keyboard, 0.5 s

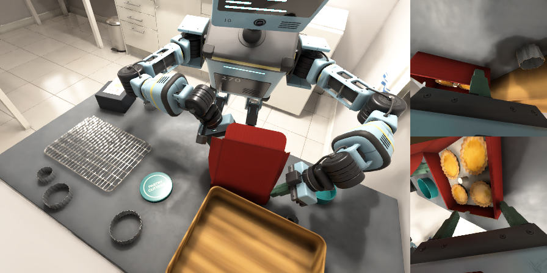R 117 556 451, 52 85 -11, -83 53 16, 92. L 251 591 298, -55 83 10, -19 0 -98, 0. Base. Camera 628, 4 75 66, 100 -6 0

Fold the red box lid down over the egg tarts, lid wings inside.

R> d16 w13 e10 x1 L> a13 s8 e10
